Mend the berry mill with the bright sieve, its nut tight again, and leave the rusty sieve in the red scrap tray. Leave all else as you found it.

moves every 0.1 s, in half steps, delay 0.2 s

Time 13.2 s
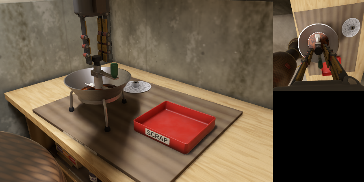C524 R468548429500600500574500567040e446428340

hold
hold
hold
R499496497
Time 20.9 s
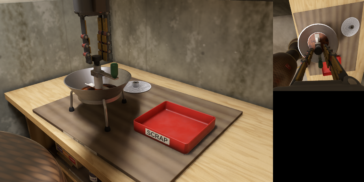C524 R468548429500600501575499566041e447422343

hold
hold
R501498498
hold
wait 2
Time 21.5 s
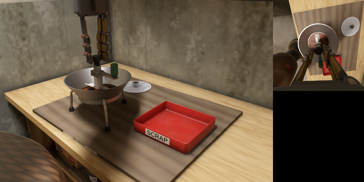C524 R468548429500600501575499566031e447422343

hold
hold
hold
R501496498502476501500
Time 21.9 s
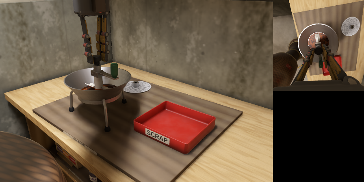C524 R468548429500600500575500566030e447422343

R501496498502434501500
R501496498500402500500
R501496498500388500500
R501496498500386500500
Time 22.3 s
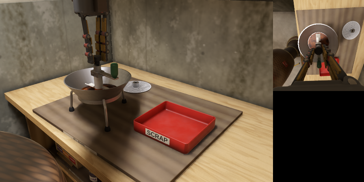C524 R468548429500600501561499579029e447422343

R501496498500388500500
R501496498502388501500
R501496498500388500500
R501496498500386500500
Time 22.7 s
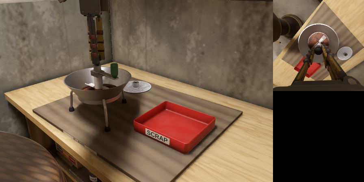C524 R468548429500600500488500599029e447422343

R501496498500386500500
R501496498502386501500
R501496498502388501500
R501496498500388500500
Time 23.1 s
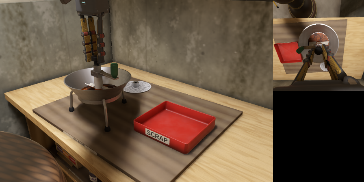C524 R468548429500600500421500562029e447421343

R501496498500388500500
R501496498502386501500
R501496498502386501500
R501496498500388500500
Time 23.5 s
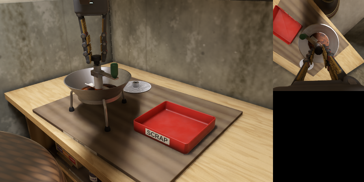C524 R468548429500600500401500488029e447421343

R501496498500388500500
R501496498502388501500
R502496497502386501500
R501496498500386500500
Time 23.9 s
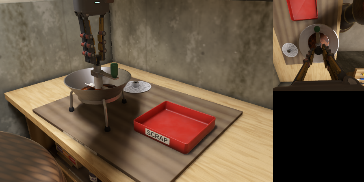C524 R468548429500600500438500422029e447421344

R501496498501388498500
R501496498503388499500
R501496498502388501500
R501496498500386500500
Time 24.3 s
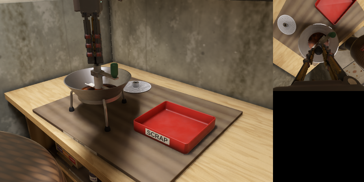C524 R468547429500600500512500401029e447421344

R501496498502386501500
R501496498502410501500
R501496498502454501500
R501496498502486501500
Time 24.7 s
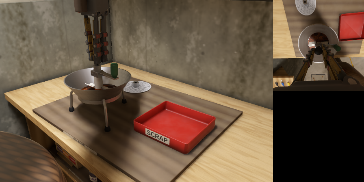C524 R468547429500600500579500438029e448420344

hold
hold
R501496498502502501511
hold
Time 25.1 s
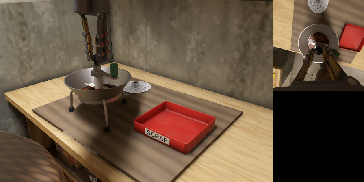C524 R468547429500600500590500456029e448420344

hold
hold
hold
hold
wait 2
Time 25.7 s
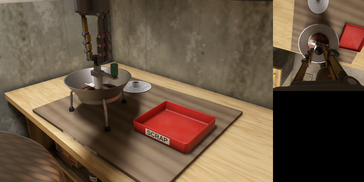C524 R468547429500600501590501456040e448420344

R502496497500508500500
R502498497500544500500
R502498497500584500500
R501498496500606500500
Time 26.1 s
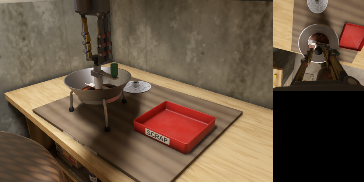C524 R468547429500600501588501452041e448420344

R499496497500612500500
R499496497500612500500
R501496498500614500500
R502498497500614500500
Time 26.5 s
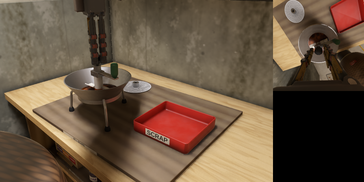C524 R468547429500600501534501406041e448420344

R502498497500612500500
R501496496500612500500
R501496498500612500500
R501496498502614501500
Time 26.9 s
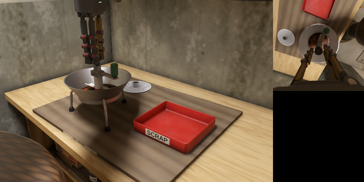C524 R468548429500600501457501410041e448420344

R501496498502614501500
R502496497500612500500
R501496496499612502500
R499498497499612502500
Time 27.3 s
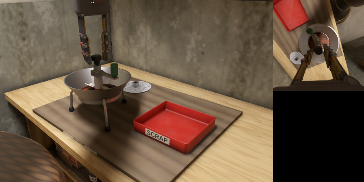C524 R468547429500600501406501467041e448419344

R501498498500614500500
R501498498500612500500
R501496496502612501500
R501496496502612501500
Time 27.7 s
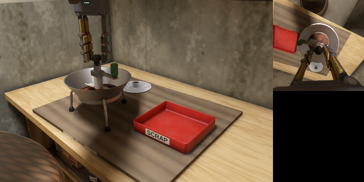C524 R468547429500600500410500543041e448419344

R502496497500614500500
R502498497500614500500
R501498498500612500500
R499496497500612500500
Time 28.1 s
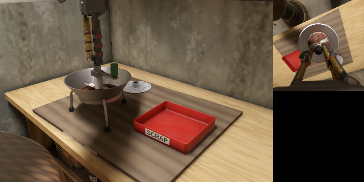C524 R468547429500600501467499594041e448419344

R499496497500612500500
R501496496502614501500
R502496497502606501500
R502496497500570500500
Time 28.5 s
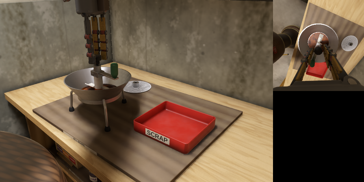C524 R468547429500600501543499590041e448419345

Re500514500
R499498497500504500500
R499496497502500501478
hold
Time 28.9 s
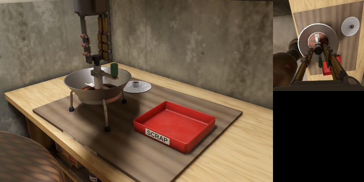C524 R468547429500600500575499566041e448419345

hold
hold
hold
hold
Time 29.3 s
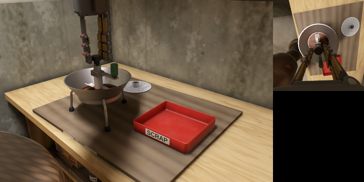C524 R468547429500600501575499566039e448419344

hold
hold
hold
hold
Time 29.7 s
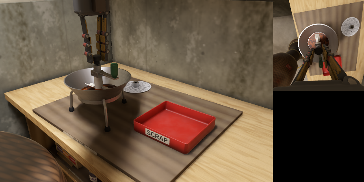C524 R468547429500600501575499566030e448419344

R501496498500492500500
R501496498500456500500
R501496498500416500500
R501496498500392500500
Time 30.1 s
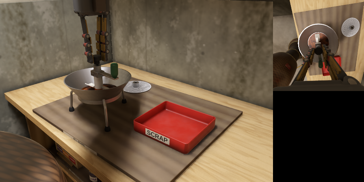C524 R468547429500600501572500569029e448419344

R501496498500388500500
R501496498501388498500
R501496498501388498500
R501496498500386500500
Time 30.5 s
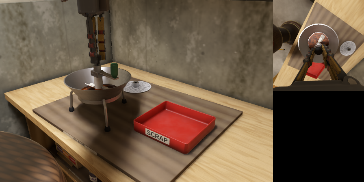C524 R468547429500600501508500600029e448419344

R501496498500386500500
R501496498500386500500
R501496498500388500500
R501496498500388500500
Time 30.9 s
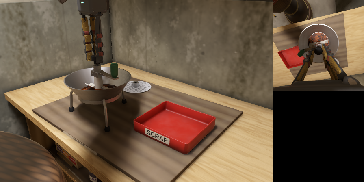C524 R468547429500600501435500576029e448419345

R501496498500388500500
R501496498502386501500
R501496498502386501500
R501496498501386498500
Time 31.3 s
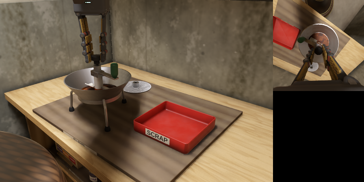C524 R468547429500600500400500508029e448419345

R501496498500388500500
R501496498500388500500
R501496498502388501500
R501496498502386501500
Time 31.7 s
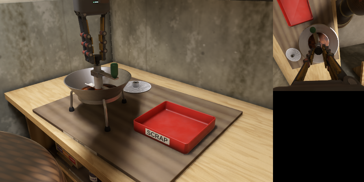C524 R468547429500600500424500435029e448419345

R501496498503386499500
R501496498501388498500
R501496498500388500500
R501496498502388501500
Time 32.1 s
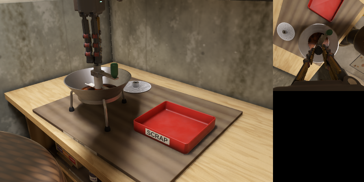C524 R468547429500600501492501400029e448418345

R501496498503386499500
R501496498503386499500
R501496498502394501500
R501496498500432500500
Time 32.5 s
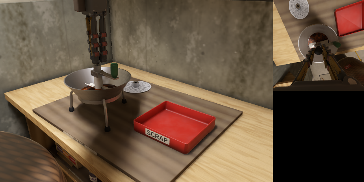C524 R468547429500600500565500424029e448418345

R501496498502472501500
hold
hold
R501496498500500500511
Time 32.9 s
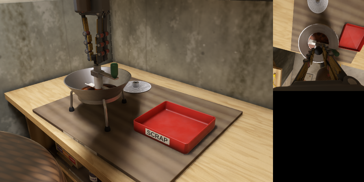C524 R468547429500600500590500456029e448418345

Re499518494
Re500516493
hold
hold
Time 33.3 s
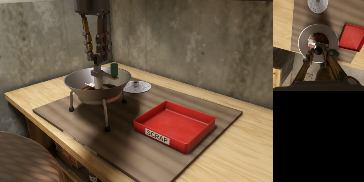C524 R468547429500600500590500456033e448419345

hold
R501498496502508501500
R501498496502544501500
R501496496500584500500
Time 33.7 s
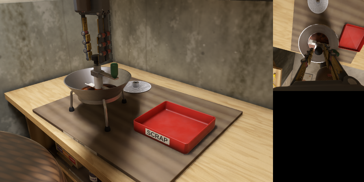C524 R468547429500600500590500456040e448419344

R502496497500608500500
R501498498500614500500
R501498498500614500500
R501496498500614500500
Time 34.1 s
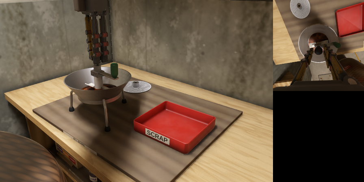C524 R468547429500600501551501414040e448419344

R502496497500614500500
R501498496500614500500
R501498496500614500500
R499498497500614500500
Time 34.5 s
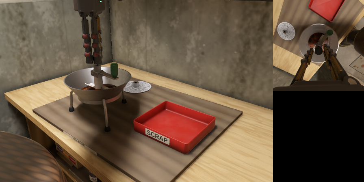C524 R468547429500600501484501401040e448419344

R501496498502614501500
R501496498502614501500
R502496497500614500500
R501496496499614502500
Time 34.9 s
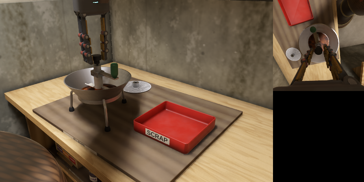C524 R468547429500600501413501450040e448419344

R502498497499614502500
R502496497500614500500
R502498497500614500500
R499496497500614500500
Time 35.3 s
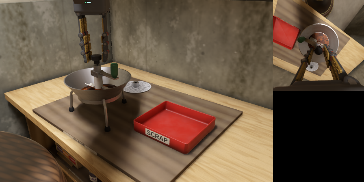C524 R468547429500600500404500527040e448419345

R499498497502614501500
R501496498500612500500
R502496497500614500500
R501496498500614500500
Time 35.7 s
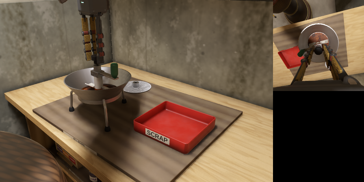C524 R468547429500600501452499588040e448418345

R499498497502614501500
R499496497502614501500
R502496497500614500500
R502496497500606500500
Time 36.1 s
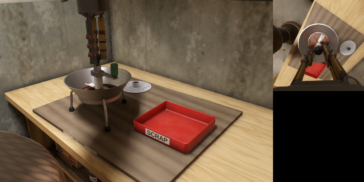C524 R468547429500600501529499596040e448418345

R501498498500570500500
hold
hold
R501496496500500500478
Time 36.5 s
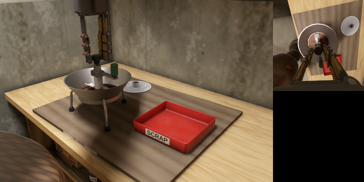C524 R468547429500600501578499562040e448418345

hold
hold
hold
hold
hold
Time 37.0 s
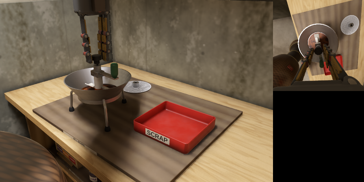C524 R468547429500600501578499562034e448418345

hold
hold
R501498498500492500500
R501498498500456500500
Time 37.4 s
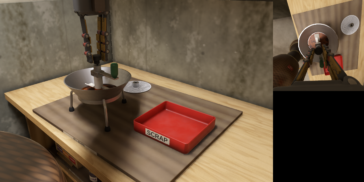C524 R468547429500600501578500562030e448418345

R501498498502416501500
R501498498502392501500
R501498498500388500500
R501498498501386498500
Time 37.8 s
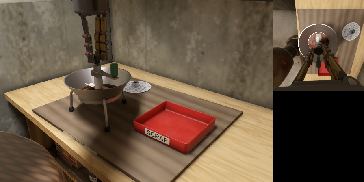C524 R468547429500600501558500582029e448418345

R501498498500386500500
R501496498500388500500
R501496498502388501500
R501496498502388501500
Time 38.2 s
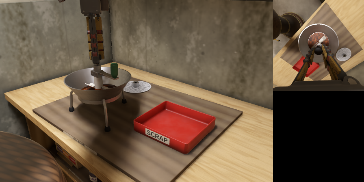C524 R468547429500600500483500599029e448418345

R501496498500386500500
R501496498501386498500
R501496498502388501500
R501496498502388501500
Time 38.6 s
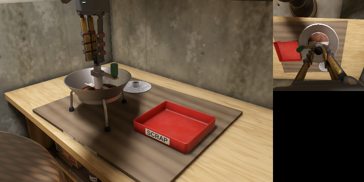C524 R468547429500600500418500558029e448418346

R501496498500386500500
R501496498500386500500
R501496498502388501500
R501496498502388501500
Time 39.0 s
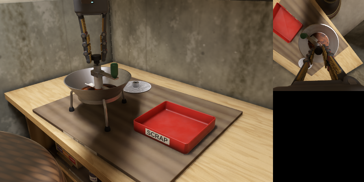C524 R468547429500600500401500483029e448418346

R501496498500386500500
R501496498500386500500
R501496498502388501500
R501496498502388501500
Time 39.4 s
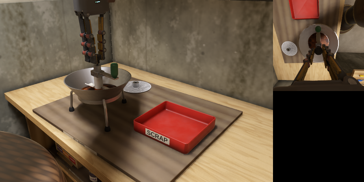C524 R468547429500600500442500418029e448418346

R501496498501386498500
R501496498501386498500
R501496498502388501500
R502496497502388501500
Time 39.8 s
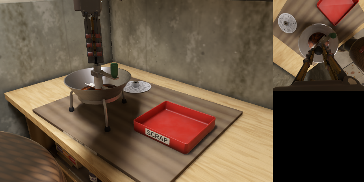C524 R468547429500600500517500401029e448417346

R502496497500394500500
R502494497501430498500
R501492498
R501486498
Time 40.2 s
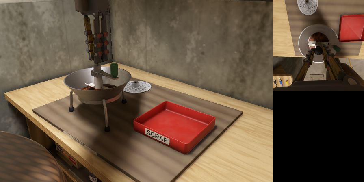C524 R468547429500600501581501441029e448417346

R502482497500500500500
R501482496
R501484496
R499488497
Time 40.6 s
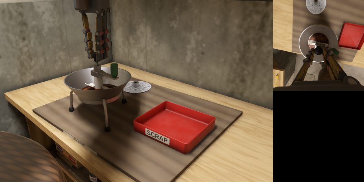C524 R468545429500600501588500452029e448416345

hold
hold
hold
R502496518
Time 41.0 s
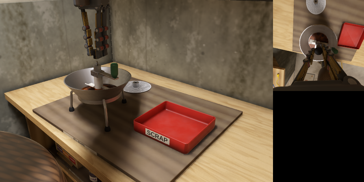C524 R468543429500600501588500452029e447416344

R501496542500498500500
R502508573500496500500
R503524593500496500500
R506532603502496501500
R506534603
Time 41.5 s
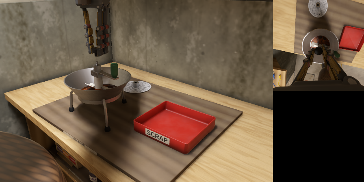C524 R468544437500600500588500453029e448419350

R506540595503496499500
R505550590
R502570573503498499500
R498588554
